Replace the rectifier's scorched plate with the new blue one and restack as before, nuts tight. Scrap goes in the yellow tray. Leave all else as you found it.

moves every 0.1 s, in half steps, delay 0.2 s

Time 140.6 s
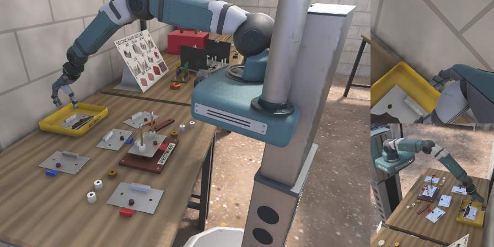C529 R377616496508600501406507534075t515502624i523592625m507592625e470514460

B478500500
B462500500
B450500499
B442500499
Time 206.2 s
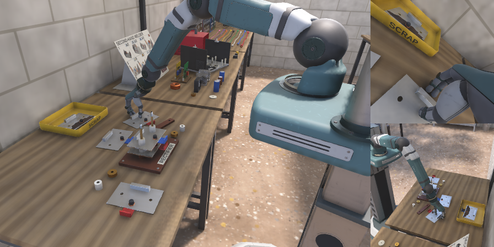C529 R447632508509600500418507556032t515523624i524570625m507570625e515512458

Rt500505500i500495500m500496500
hold
Rt500505500i500495500m500496500
Rt500505500i500495500m500496500
Rt500504500i500495500m500496500
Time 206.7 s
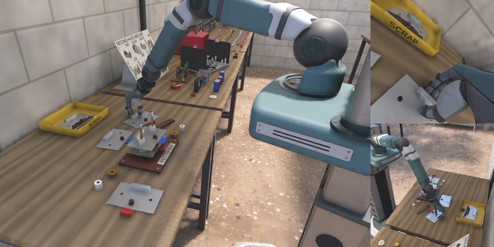C529 R447632508508600500418507556024t515528624i524566625m507567625e515512458

Rt500504500i500495500m500496500
Rt500504500i500495500m500501500
Rt500504500i499500500
Rt500505500
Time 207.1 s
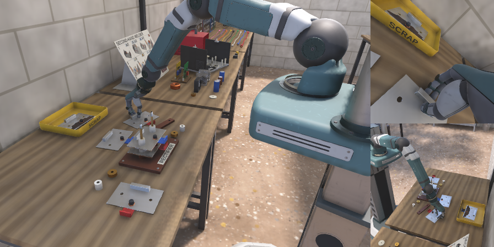C529 R447632508508600500418507556014t515532624i524561626m507562625e515512458

Rt501507498i499495499m499496499
Rt502514494i499490497m499491497
Rt502520491i498486495m499489496
R500494500
